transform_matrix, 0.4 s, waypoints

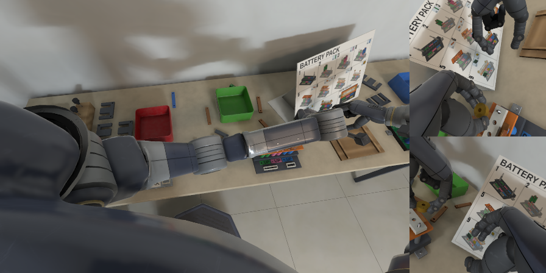R 604 -298 992, -8 32 -94, 55 80 23, 34, tips 15 22 124, 23 71 125, 6 71 125, -10 40 66, -21 39 59. L 521 -192 986, 0 0 -100, -100 7 0, 18, tips 15 -29 124, 24 -62 126, 6 -63 126, -10 -43 56, -22 -42 51. Base. Head 22 62. Camera 94 21 1557, 43 18 -88, 37 -93 0
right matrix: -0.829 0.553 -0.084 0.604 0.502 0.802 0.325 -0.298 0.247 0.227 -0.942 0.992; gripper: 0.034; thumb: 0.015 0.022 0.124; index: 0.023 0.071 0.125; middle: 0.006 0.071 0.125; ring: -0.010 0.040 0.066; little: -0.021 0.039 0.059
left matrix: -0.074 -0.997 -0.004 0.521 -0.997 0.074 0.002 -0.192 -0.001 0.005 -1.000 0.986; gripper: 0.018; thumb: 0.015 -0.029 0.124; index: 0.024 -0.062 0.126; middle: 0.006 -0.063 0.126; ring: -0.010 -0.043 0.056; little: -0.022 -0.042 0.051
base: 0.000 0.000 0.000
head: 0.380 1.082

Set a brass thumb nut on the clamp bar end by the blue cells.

right matrix: -0.829 0.553 -0.084 0.604 0.502 0.802 0.324 -0.298 0.247 0.227 -0.942 0.992; thumb: 0.015 0.023 0.124; little: -0.021 0.040 0.059
left matrix: -0.086 -0.996 0.003 0.518 -0.996 0.086 0.004 -0.209 -0.004 -0.003 -1.000 0.966; gripper: 0.003; thumb: 0.017 -0.041 0.121; index: 0.023 -0.054 0.123; middle: 0.006 -0.058 0.124; little: -0.021 -0.041 0.051
head: 0.381 1.082
